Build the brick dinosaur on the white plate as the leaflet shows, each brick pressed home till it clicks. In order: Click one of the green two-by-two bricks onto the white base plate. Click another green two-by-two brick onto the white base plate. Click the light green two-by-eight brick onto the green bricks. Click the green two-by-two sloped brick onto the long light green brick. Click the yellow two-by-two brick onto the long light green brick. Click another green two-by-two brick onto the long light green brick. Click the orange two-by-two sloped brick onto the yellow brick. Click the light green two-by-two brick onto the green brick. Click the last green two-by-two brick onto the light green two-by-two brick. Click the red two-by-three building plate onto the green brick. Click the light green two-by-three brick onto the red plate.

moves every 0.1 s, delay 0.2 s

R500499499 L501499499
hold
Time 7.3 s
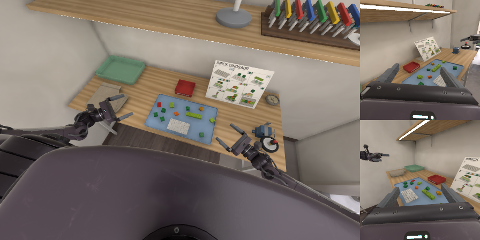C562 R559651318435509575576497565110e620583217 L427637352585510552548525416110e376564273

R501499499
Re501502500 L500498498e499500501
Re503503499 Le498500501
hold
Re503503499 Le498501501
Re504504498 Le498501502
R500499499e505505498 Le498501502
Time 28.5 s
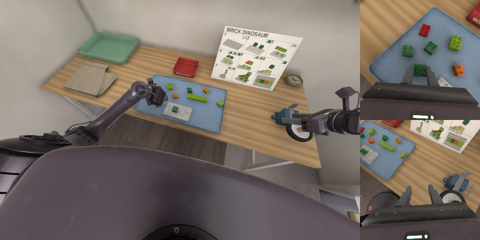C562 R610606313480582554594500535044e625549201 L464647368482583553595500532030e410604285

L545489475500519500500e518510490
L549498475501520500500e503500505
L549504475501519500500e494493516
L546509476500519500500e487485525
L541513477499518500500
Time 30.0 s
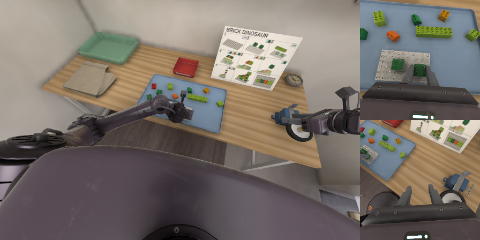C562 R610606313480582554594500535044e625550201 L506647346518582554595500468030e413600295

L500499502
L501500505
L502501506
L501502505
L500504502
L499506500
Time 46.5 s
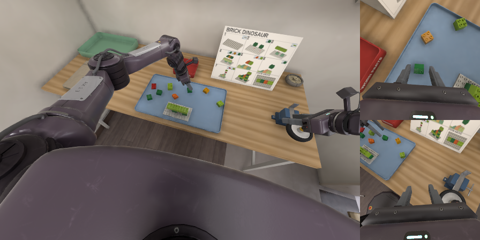C562 R610606313480582554594500535044e624550200 L516643391542591505513500401048e445562328

L498510499
L497521500
L497523500
L498518499500500500460
L499509499500500500460
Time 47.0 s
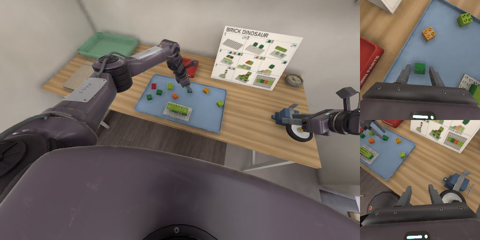C562 R610606313480582554594500535044e624550200 L515649392542591505513500401048e447564327

L499503497500500500460
hold
hold
L498499499500500500467
hold
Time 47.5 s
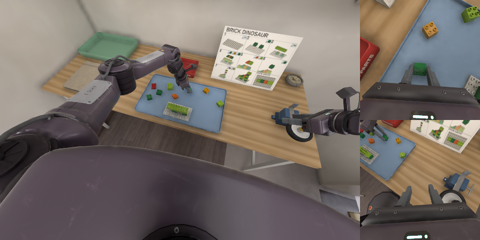C562 R610606313480582554594500535044e624550200 L515653392542591505513500401031e450566327

hold
hold
L499488497
L498477495500498499500
L496473493500489500500
L495475491500479500500
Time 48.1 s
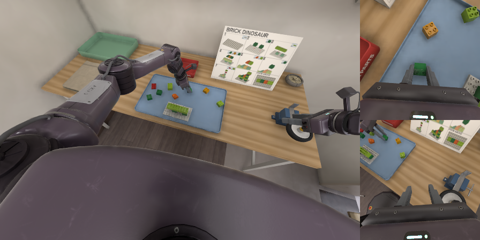C562 R610606313480582554594500535044e624550200 L515651392542591505513500401031e449565327

L494479489500474500500
L494485488500473499500
L494489487500472499500
L493491486500471500500
L493492485500472500500
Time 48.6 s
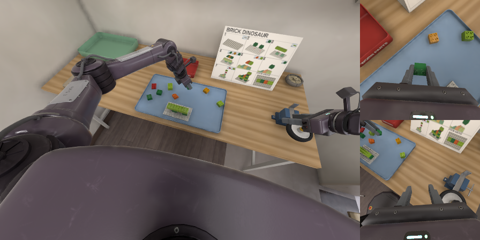C562 R610606313480582554594500535044e625550200 L513639387537591520548500412031e431565325

L492494484500472500500
L492495484500471500500
L491496483500471500500
L491498483500472500500
L492498483499472500500e516497505
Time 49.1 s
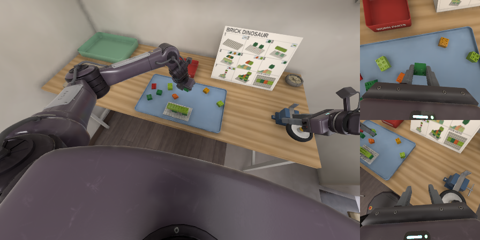C562 R610606313480582554594500535044e625550201 L510636379521590537587500450031e426569323

L492498482499472500500e520486509
L491498482500471500500e522479510
L491499481500471500500e525470511
L492499481499471500500e531459511
L491500482499471500500e533457508
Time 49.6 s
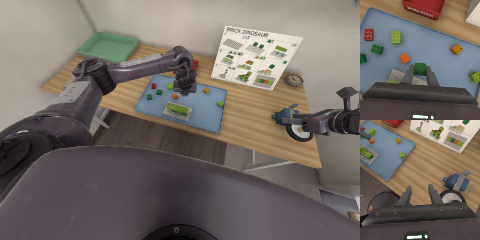C562 R610606313480582554594500535044e624550201 L505635370500591543600500501031e434565326

L490500482500471500500e533460504
L490500482500471500500e533468500
L490500482500471500500e531477498
Re501500502 L492502483500471500500e529483496
L493503483500472500500e526487495
